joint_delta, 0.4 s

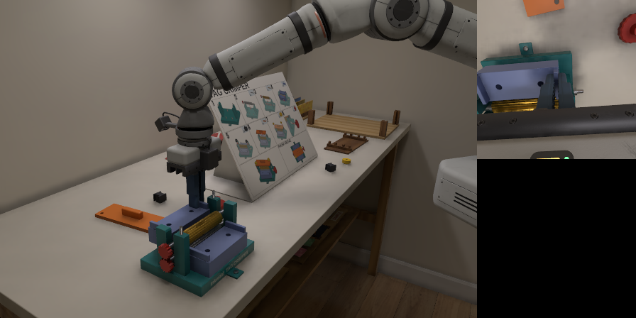R joints -73 65 52 0 63 36, 269 692 88, -1 -1 -100, 60 -80 0, 5. Torso joints 547. Base. Camera -431 866 437, 88 -33 -34, -34 -94 2

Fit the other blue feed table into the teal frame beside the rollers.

R500506510501484499495
